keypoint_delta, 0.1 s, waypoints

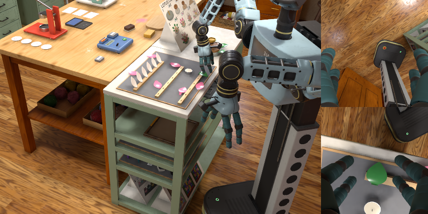R 276 991 1727, 27 96 -1, -22 5 -97, 60, tips 19 -38 131, 19 38 131, -19 38 131, -19 -38 131. L 204 729 895, 0 100 0, -48 0 88, 112, tips 19 66 131, 19 -66 131, -19 -66 131, -19 66 131. Base. Camera 1918, 2 59 81, 100 -3 0

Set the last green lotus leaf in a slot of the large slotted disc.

R500516503500501505498502496t500499500i500501500m500501500r500499500 L500500502500499499499499499 B500501500
